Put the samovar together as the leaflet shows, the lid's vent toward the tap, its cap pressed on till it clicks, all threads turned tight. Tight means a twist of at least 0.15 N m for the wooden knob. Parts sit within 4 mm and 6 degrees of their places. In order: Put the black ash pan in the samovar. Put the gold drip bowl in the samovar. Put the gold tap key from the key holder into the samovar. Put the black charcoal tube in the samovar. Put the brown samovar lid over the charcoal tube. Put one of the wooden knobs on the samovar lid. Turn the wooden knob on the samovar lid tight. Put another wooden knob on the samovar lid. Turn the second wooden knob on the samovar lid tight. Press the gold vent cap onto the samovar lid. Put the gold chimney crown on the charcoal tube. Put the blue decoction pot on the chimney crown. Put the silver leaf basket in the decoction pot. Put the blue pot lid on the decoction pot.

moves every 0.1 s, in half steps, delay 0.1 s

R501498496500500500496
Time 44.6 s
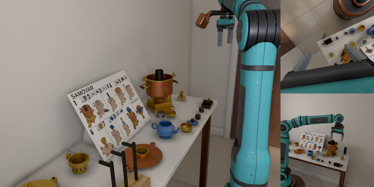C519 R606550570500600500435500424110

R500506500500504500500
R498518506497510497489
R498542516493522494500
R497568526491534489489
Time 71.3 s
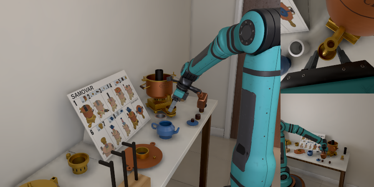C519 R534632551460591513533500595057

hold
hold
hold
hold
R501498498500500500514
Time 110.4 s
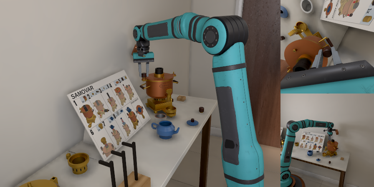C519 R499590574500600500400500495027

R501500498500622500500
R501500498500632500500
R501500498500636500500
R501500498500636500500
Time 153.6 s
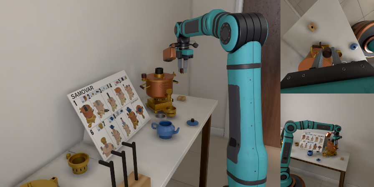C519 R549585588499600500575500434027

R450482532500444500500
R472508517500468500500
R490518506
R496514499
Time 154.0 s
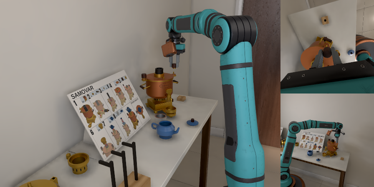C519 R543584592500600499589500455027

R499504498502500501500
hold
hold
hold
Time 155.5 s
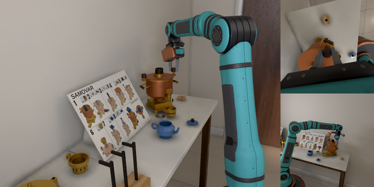C519 R543590593499600500589501455027

R499508496
hold
hold
R501500498500546500500
R501500498500590500500
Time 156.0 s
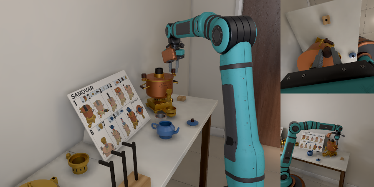C519 R543590592500600500589501455027

R501500496500630500500
R501500496500642500500
R501500496500644500500
R499500496500646500500
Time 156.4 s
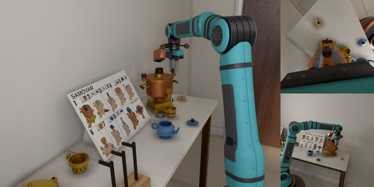C519 R543590592500600500531500405027

R499500496500646500500
R499500496500646500500
R499500496500646500500
R499500498500646500500
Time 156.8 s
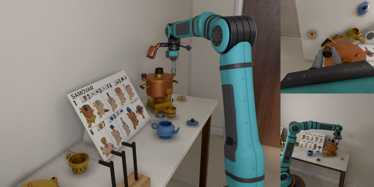C519 R543590592500600500461500408027

R499500498502646501500
R499500498502644501500
R499500498502644501500
R499500498500646500500
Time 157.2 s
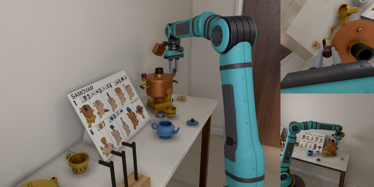C519 R543590592500600500406500466027

R499500498500646500500
R499500498500646500500
R498500499500646500500
R498500499500646500500
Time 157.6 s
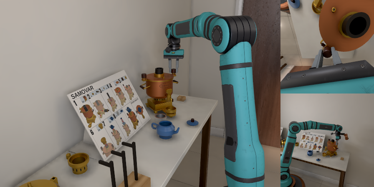C519 R542590592500600500416500554027

R498500499500646500500
R500500500500646500500
R500500500500646500500
R500500500500646500500
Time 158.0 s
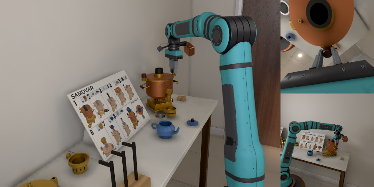C519 R542590592500600500473500596027

R500500500500644500500
R501500498500644500500
R501500498500646500500
R501500498500638500510
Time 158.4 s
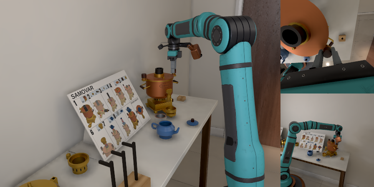C519 R542590592500600500552500586027

R501500498500600500508
R501498498500556500500
hold
R501496498500496500500
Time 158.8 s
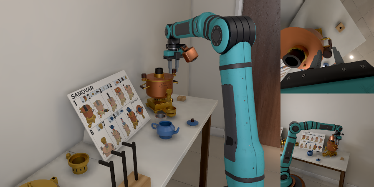C519 R542591593500600500589500546035

R501498496500454500500
R501498496500410500500
R501496496500374500500
R501496496500360500500
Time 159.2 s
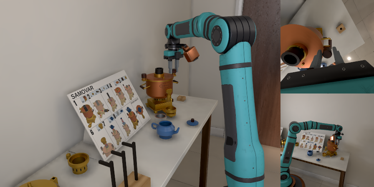C519 R543591592500600500565500576035

R499496496500356500500
R499498496500356500500
R499498496502356501500
R501498498502356501500
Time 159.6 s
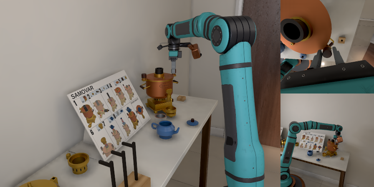C519 R542591592500600499489501599035

R501496498502356501500
R501496498502356501500
R501496498502356501500
R501496496502356501500
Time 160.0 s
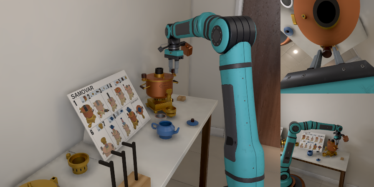C519 R542591592500600500426500567035

R501496496500356500500
R501498496500356500500
R501498498500356500500
R501498498500356500500
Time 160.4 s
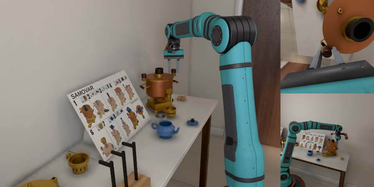C519 R543591592500600500400500492035

R501496498500356500500
R501496498500356500500
R501496498499356502500
R501496496499356502500
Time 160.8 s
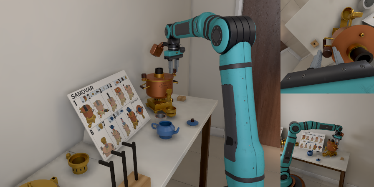C519 R543591592501600500447500416035

R501498496499356502500
R499498496500356500500
R499498498500356500500
R499496498500356500500
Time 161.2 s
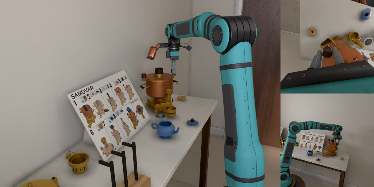C519 R543591592500600500515500401035

R501496498500356500500
R501496498500362500500
R501496498501400498500
hold
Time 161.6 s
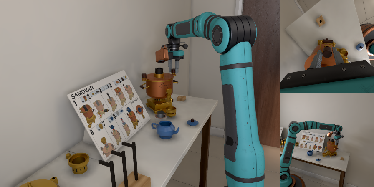C519 R543591592499600500586501448035

hold
hold
R501498498500500500500
hold
hold
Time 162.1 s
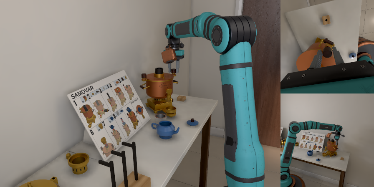C519 R543591592500600500590500455035

hold
R501496496500500500489
hold
hold
hold
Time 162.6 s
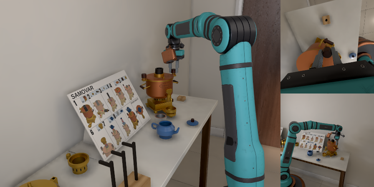C519 R543591592500600500590500455027

R499496496500524500496
R499496496500568500500
R499496496500610500500
R499496496500636500500
R499496498500644500500
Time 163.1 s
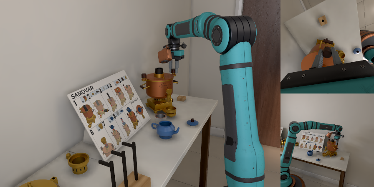C519 R543591592500600500566500425027

R499496498499646502500
R499496498499644502500
R499496498501644502500
R499496498502644501500
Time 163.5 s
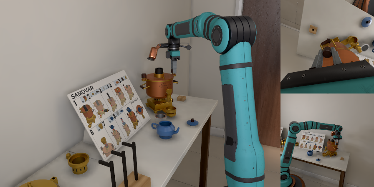C519 R543591592500600500491500400027

R499496498502646501500
R499496498502646501500
R499496498502646501500
R499496498502646501500
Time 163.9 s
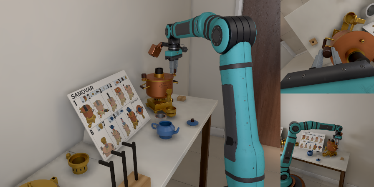C519 R543591592500600500415500448027

R501496498502646501500
R501496498500644500500
R501496498500644500500
R501496498500644500500
